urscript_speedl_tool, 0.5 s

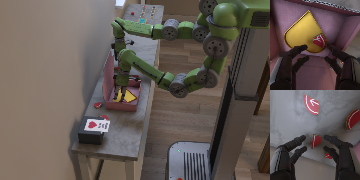R -95 1097 1613, 0 100 0, 29 0 -96, 48, tips 18 -32 147, 18 32 146, -18 32 147, -18 -32 146. L -92 1098 1292, -21 98 0, 1 0 -100, 57, tips 18 44 147, 18 -29 147, -18 -24 147, -18 37 147. Base. Camera 1154, 0 64 77, 100 0 0

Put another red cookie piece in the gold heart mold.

speedl(in_tool([0.003, 0.012, 0.074, 0.00, -0.01, -0.02]), a=5) # right
rq_move(157) # right
set_thumb([0.000, 0.000, 0.000]) # right
set_index([0.000, 0.000, 0.000]) # right
set_middle([0.000, 0.000, 0.000]) # right
set_ring([0.000, 0.000, 0.000]) # right
speedl(in_tool([-0.043, 0.121, -0.121, 0.04, -0.18, 1.03]), a=5) # left
rq_move(154) # left
set_thumb([0.000, -0.010, 0.000]) # left
set_index([0.000, 0.002, -0.002]) # left
set_middle([0.000, 0.001, 0.000]) # left
set_ring([0.000, -0.003, 0.000]) # left
set_base([0.000, 0.000, 0.000])
